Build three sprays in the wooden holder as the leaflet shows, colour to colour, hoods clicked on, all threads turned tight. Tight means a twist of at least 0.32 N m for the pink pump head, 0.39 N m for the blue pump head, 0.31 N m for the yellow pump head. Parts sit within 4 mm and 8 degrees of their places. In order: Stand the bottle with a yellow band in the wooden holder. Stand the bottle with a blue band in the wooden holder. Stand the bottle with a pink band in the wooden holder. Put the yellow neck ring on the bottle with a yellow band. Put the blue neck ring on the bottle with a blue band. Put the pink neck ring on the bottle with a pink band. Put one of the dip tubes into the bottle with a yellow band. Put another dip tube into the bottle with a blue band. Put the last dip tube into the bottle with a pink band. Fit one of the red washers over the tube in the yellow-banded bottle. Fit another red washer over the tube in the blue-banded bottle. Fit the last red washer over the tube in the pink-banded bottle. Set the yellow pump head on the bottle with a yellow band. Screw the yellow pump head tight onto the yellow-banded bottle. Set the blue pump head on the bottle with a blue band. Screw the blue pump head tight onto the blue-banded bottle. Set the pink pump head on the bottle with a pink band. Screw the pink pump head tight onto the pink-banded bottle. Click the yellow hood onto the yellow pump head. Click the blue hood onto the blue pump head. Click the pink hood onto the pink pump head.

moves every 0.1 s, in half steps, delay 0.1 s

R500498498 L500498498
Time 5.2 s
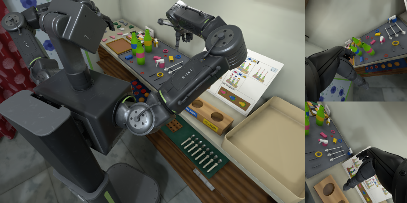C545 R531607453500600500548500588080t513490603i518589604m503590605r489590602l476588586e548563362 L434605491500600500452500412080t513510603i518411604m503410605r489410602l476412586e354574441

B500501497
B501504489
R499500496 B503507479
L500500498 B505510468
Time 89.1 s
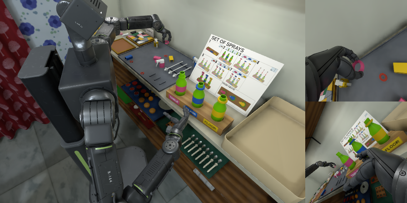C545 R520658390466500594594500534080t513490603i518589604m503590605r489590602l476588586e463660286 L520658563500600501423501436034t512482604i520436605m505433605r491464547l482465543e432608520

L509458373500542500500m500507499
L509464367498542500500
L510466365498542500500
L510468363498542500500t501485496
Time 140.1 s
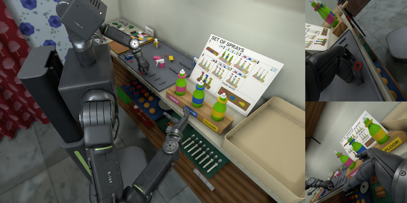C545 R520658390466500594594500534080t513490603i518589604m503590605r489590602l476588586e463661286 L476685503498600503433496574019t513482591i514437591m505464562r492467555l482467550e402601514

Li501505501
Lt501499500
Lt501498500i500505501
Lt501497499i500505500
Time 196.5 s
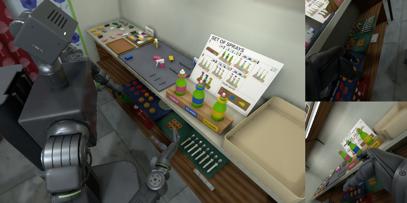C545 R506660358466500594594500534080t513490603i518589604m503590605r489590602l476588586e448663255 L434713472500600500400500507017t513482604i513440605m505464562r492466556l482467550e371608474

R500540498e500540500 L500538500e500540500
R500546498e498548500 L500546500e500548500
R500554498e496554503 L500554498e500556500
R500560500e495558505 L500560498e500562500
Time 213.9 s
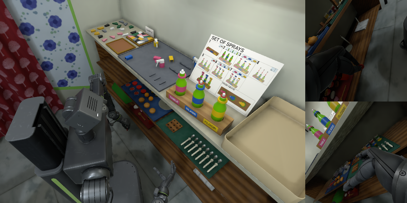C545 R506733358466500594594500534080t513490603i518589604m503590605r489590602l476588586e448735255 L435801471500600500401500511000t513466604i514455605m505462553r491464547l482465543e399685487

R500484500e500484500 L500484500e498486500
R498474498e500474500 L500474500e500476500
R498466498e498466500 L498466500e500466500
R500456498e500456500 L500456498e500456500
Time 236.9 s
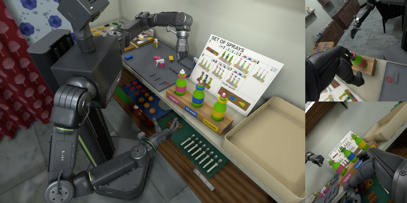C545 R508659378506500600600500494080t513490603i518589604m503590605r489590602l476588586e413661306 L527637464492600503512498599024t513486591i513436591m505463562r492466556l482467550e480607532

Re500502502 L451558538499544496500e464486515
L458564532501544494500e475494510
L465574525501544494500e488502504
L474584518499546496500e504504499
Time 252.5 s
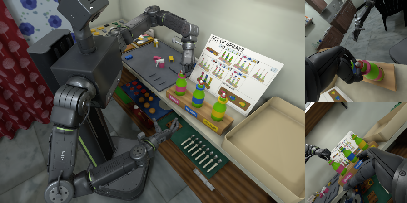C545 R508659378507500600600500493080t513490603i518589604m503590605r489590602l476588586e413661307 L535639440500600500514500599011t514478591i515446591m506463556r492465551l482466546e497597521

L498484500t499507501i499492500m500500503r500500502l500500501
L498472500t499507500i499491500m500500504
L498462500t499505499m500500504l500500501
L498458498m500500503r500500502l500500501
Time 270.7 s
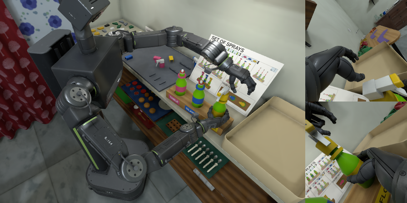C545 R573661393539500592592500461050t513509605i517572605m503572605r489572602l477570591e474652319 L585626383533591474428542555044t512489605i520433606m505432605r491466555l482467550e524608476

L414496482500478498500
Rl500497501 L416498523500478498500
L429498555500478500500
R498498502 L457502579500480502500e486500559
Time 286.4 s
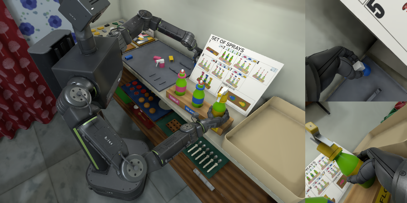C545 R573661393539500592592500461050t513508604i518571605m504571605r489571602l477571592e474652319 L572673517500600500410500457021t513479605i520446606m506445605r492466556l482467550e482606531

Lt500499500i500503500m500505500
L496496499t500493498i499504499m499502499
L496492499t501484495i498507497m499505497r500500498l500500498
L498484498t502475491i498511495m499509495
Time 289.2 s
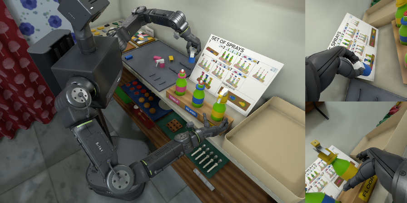C545 R562661381539500592592500461080t512489603i518588605m503590605r489590602l477587586e463652309 L551630467501600501403501525015t513476604i521449605m506448605r491465547l482465542e481598531

R432498559 L501458370498538500500
R436500570 L503458368498538500500
R438500574 L501458368498538500500e573444431
R451498580 L503458368500538500500
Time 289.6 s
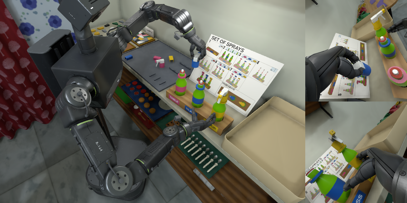C545 R551661392540500592592500460080t512489603i518588605m503590605r489590602l477586587e464650307 L552623444501600501412500547015t513476604i521449605m506448605r491465547l482465542e495589521

R470498585 L501458370500538500500
R495498588 L502470378498538498500
R515498587 L502486391498536498500
R526498577 L500510419498526498500
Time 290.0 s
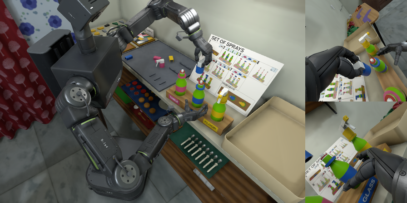C545 R549661407539500592592500461080t512489603i518588605m503590605r489590602l477586587e470653316 L553618423501600501425500566015t513476604i521449605m506448605r491465547l482465542e505582507

R524498563 L499526450e525500466
R514498540 L498524476
L497514490498502500500
hold
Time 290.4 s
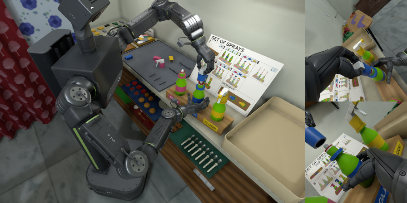C545 R552661416539500592592500461080t512489603i518588605m503590605r489590602l477586587e475654323 L553622417501600501429501570015t513476604i521449605m506448605r491465547l482465542e508582503

hold
hold
L498498498
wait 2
R500500498
hold
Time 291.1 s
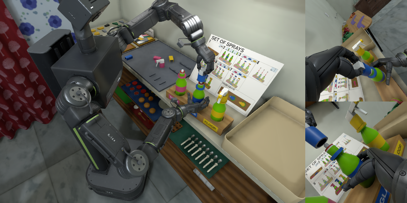C545 R553661416539500592592500461080t512489603i518588605m503590605r489590602l477586587e475654323 L553622416501600500429501571015t513476604i521449605m506448605r491465547l482465542e508582503

hold
hold
L500502498
L502506498
L502512498502500500500
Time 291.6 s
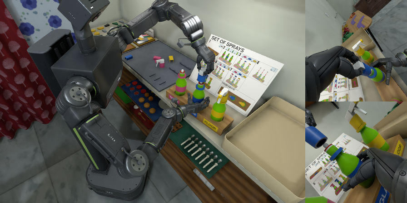C545 R553661416539500592592500461080t512489603i518588605m503590605r489590602l477586587e475654323 L553622416501600500429501571015t513476604i521449605m506448605r491465547l482465542e509583503

L500518498
L498526498
L496530499
L496530501
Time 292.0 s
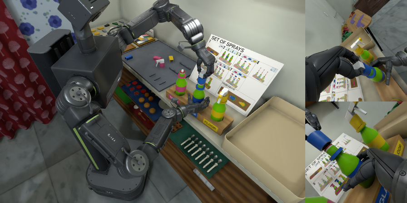C545 R553661416539500592592500461080t512489603i518588605m503590605r489590602l477586587e475654323 L553626416501600501429500571015t513476604i521449605m506448605r491465547l482465542e509584503

L498526500
L498518500
hold
hold
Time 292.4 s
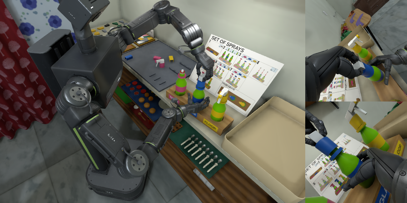C545 R553661416539500592592500461080t512489603i518588605m503590605r489590602l477586587e475654323 L553630416501600501429500571015t513476604i521449605m506448605r491465547l482465542e510586503

hold
hold
R496498501t500505501i500495500m500495500r500495500l500495502 Lt502487497i498507498m499506498
L498498498t500501500i500501500m500501500
Rt500505501m500494500l500495502 Li500499500m500499500
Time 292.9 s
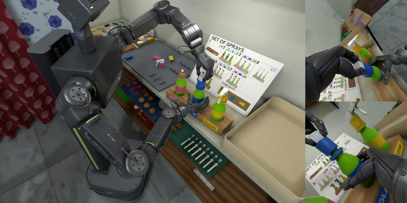C545 R552661416539500592592500461078t513493604i518582606m503586605r490586602l477581589e475654323 L553630416501600501429500571017t513477605i521448606m506447605r491465547l482465542e510586503

R498500500t500507500i500501499m500494500r500496500l500495502 L498496500498500498500t500501500i500498500m500498500
Rt500506500m500494500r500496500l499494502 L494490503488500490500t500501500i500497500m500497500
Rt500505500i500503498m500495500r500496500l499495501 L491484505477500479500t500502500i500497500m500497500
Rt500505500i500503498m500495500r500496500l499497500 L489482508468500472500t500507500i500491500m500492500r500500502l500501503
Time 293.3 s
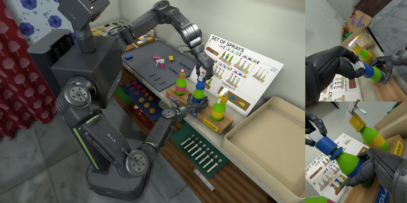C545 R553661416539500592592500461067t513500604i517579607m503579605r490581602l477571593e475654323 L553629416507600495429508570022t513480605i521445606m506444605r491465547l482465542e508587506

Rt500506500i500504498m500495500r500496500l500504499 L487484510465500469500t500511500i500487500m500488500r500501503
Ri500508498m500495500r500496500 L484486515467500467500t500508500i499489500m499490500r500501506l501502505
Rt500505500m500495500r500496500 L478490517469500468500l500501502
Rt500505500m500495500r500496500 L480494513479502479500l501502503
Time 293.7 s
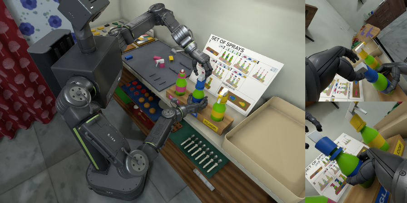C545 R552661416539500592592500461061t513506604i517585606m503574605r490576602l477575592e475654323 L552626418526593475434536566043t513489605i520433606m505433605r491466552l482467547e501594516

Rt500501500m500498500r500496500 L487496508488502490500r500500502
Rt501512500i500494502m500497500r500500499l499501500 L496498501r500500502l501501502
Rt501524497i500487503m500494499r500501500
Rt502534493i500482503m500490499 Lr500500501
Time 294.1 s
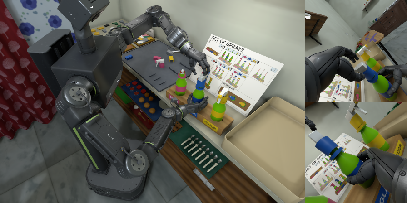C545 R552661416539500592592500461054t514511605i517581607m503575605r490575602l477576591e475654323 L551626419530591470436542564044t513489605i520432606m505432605r491466555l482468549e499596519

Rt501529493m500487498r500495500 L502498502500498500500l500499501
Rt500529492i500487501m501482497r500493500l500498501 L524498515500490500500e501494496
L552498527500482500500e503494495
Ri500489500r500493500 L573498513500478500500e521494479
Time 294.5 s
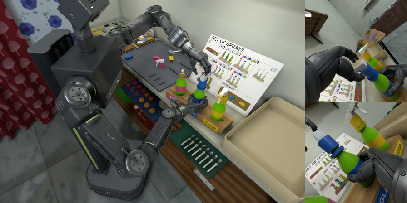C545 R552661416539500592592500461051t514512605i517576607m503575605r489574602l477575592e475654323 L555626421531591472433542561044t513489605i520432606m505432605r491466555l482467550e499596519

Rt500531491 L579498488500476500500e542492455
L566498454500476498500
L546498430500474498500
L510498418500474498500
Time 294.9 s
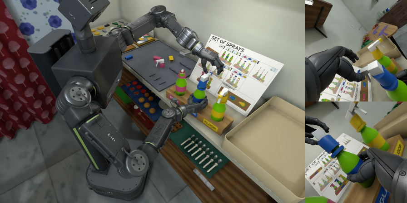C545 R553661416539500592592500461051t515512605i517576607m503575605r489574602l477574592e475654323 L567626416535591476425542550046t512491605i520432606m505432605r491466555l482467550e507594509

L478498418500474498500t501498500
L446498435500476498500
L425500459500476498500e527486448
L416502494500474500500t504501500e510478472
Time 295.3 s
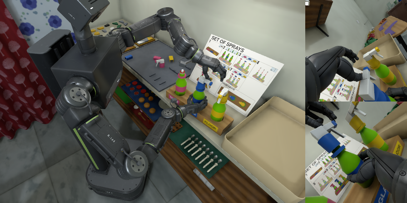C545 R552661416539500592592499461051t513511604i518575607m504574605r489574602l477574592e475654323 L561625405538591482418542539040t510485604i520432606m505432605r491466555l482467550e515593498

Ri499493501m500485498r501494500 L417502526500474500500t504504500e493462495
L436504556500474500500t503505500e477452520
L459502577502476500500t502506500e465454536
L493502586502476500500t500505500e458458545
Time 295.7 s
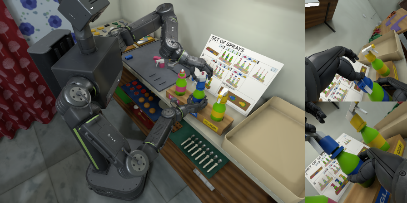C545 R552661416539500592592500461051t512511604i517575607m504574605r490574602l477574592e475654323 L550626413541590488413543525043t515488604i520432606m505432605r491466555l482467550e512586500

L525500583502474502500t499504500e461464540
L556500562500474502500t498503500e478476517
L574498537500474502500t497502500e501486490
L579500500502476500500t496501500e521476452
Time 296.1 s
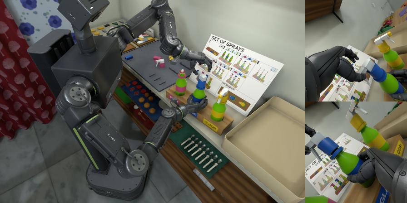C545 R553661416539500592592500461051t513511604i517576607m504574605r490574602l477574592e475654323 L558626425542591494410542512047t515492604i520432606m505432605r491466555l482467550e507581504

L574500469502476500500t496499500e535468420
L552498440502476498500e536454389
L525498423500474498500t498497500e530448372
Rt498530492i500490501m500483498 L490498419500474498500t500496500e515440366
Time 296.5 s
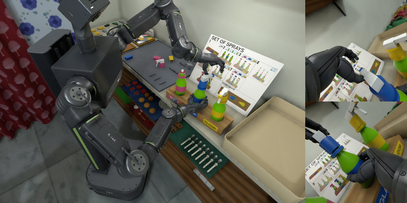C545 R553661416540500592592500460051t515512604i517577607m503575605r490574602l477574592e475654323 L569627417542591501409542498047t509492604i520432606m505432605r491466555l482467550e513574488

L459498425500476498500t502496500e497436371
L430498450500476498500t505498500e472422381
L414502480500476500500t505501500e450414396
L414502519500474500500t504503500e438416426
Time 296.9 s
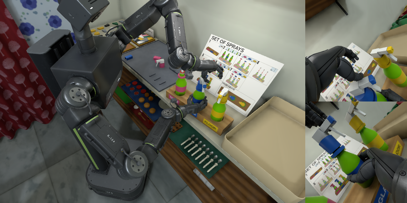C545 R552661416539500592592500461051t513511605i517575607m503574605r490574602l477574592e475654323 L559626408542590507411543485040t512485604i520432606m505432605r491466555l482467550e509560467

L424502548500474500500t502505501e437428457
Rt499532491i500492500m501485497 L448500574502474500500e441440484
L474500587502474502500t499504500e447452500
L498500581500478502500t499503500e467470511
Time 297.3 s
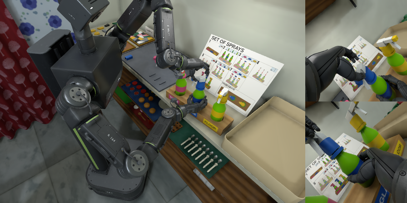C545 R552661416539500592592500461051t511511604i517575607m504574605r490574602l477574592e475654323 L550627418541590513415543471044t515489605i520432606m505432605r491466555l482467550e498549462

L513500563500482502500t498503500
L513492536t497502500
L506484515500494502500t497500500
L499474496499498506500t497499500
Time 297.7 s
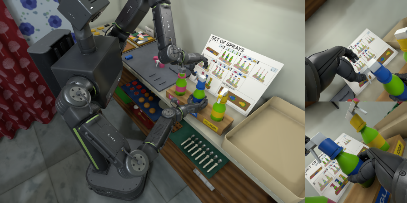C545 R553661416539500592592500461051t512511604i517575607m504574605r490574602l477574592e475654323 L552626426539591516417542464048t514493605i520432606m505432605r491466555l482467550e496547465

Rt501532491r500494500 L500468486496498513500t497497500
L503478481491500524500
L507490477487500532500t500497500
L510502472483500537500
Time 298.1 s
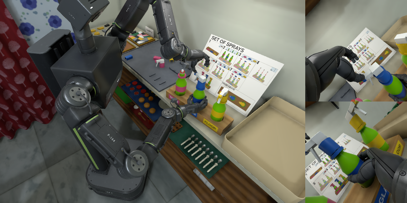C545 R552661416539500592592500461051t512511604i517575607m504574605r490574602l477574592e475654323 L552622423527595512412530462045t511490605i520432606m505432605r491466555l482467550e496547469

L510504470484500539500t501499500
L510508470483502537500t501500500
Rt502531492l500499500 L508506473485502535500e523524505
L503504481489500522500e516516500
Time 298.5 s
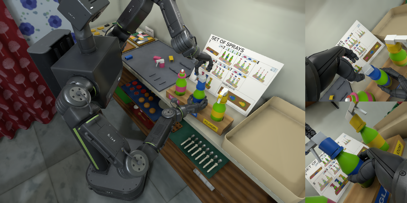C545 R552661416539500592592500461051t512511604i517575607m504574605r490574602l477574592e475654323 L554624418505600503408505460044t512489605i520432606m505432605r491466555l482467550e500551471

L501502492494500511500
hold
hold
hold
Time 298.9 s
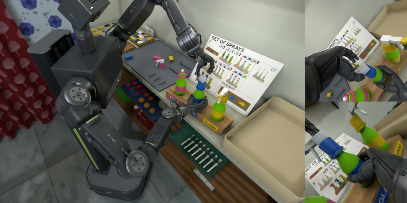C545 R552661416539500592592500461051t513511604i517575607m504574605r490574602l477574592e475654323 L554624416500600500408500460044t512489605i520432606m505432605r491466555l482467550e501552472

Rl500498500
hold
hold
Rl501500500 L498500502
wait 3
L498514498502492500500t500498500i500503500m500503500
Rl499499501 L499528496502484500500t500495500i500505500m500505500
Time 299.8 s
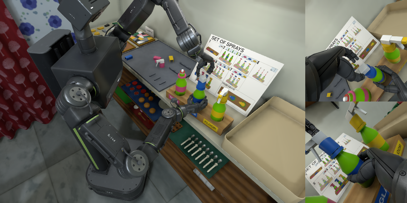C545 R552661416539500592592500461051t513511604i517575607m504574605r490574602l477574592e475654323 L554625417500600500409500459043t512489605i520433606m505433605r491466555l482467550e502552471

L501536496502480500500i500505500m500505500
L499534496502480500500t500495500i500506500m500505500
L498522500502486500500t500495500i500506500m500505500
Rl501500500 Lt500495500i500506500m500505500
